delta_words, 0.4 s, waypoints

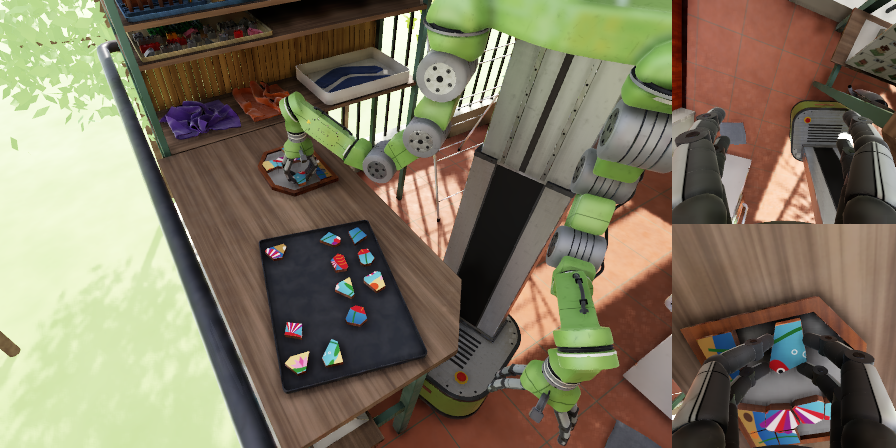R -126 837 1052, 0 100 0, -95 0 -31, 29, tips 18 -18 146, 18 28 146, -18 23 146, -18 -24 146. L 390 833 291, 0 100 0, -73 0 68, 126, tips 18 74 147, 18 -74 147, -18 -74 147, -18 74 147. Base. Camera 872, -1 72 70, 100 1 0

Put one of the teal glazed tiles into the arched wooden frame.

R down 10 tipaway 0 close 14t500508497i500485496m500495499r500509498 L right 0 tipaway 0 B500500500
